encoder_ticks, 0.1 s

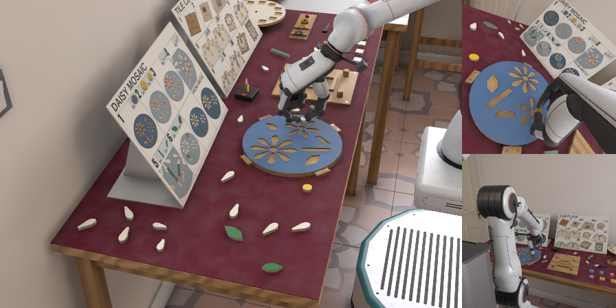R joints -7 -12 131 16 32 -47, 506 119 31, -1 -2 -100, 89 46 -2, 2, tips 25 49 154, 27 80 156, 9 62 98, -14 58 87, -31 57 78. Torso joints 321. Base. Camera 241 1462 969, 26 -75 -61, -95 -31 -3
1965,1916,3544,2229,2415,1519,2,25,49,154,27,80,156,9,62,98,-14,58,87,-31,57,78,321,0,0,2048

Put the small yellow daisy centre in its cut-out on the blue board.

1969,1923,3554,2278,2403,1472,0,25,51,153,27,78,155,9,63,97,-14,58,87,-30,57,78,321,0,0,2048
